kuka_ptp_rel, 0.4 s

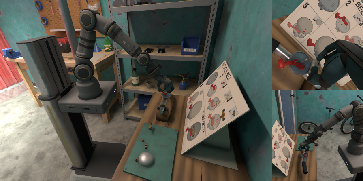R joints -22 14 -26 120 -6 9 16, 514 -30 112, 3 -2 -100, 98 -22 3, 7, tips 15 25 90, 15 52 92, 6 38 53. Torso joints 542. Base. Camera 479 -676 506, -16 85 -50, 99 15 -7

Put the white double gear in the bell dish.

PTP_REL {A1 -0.06, A2 0.11, A3 -0.02, A4 -0.11, A5 0.02, A6 0.02, A7 0.05}
GRIP(0.0)
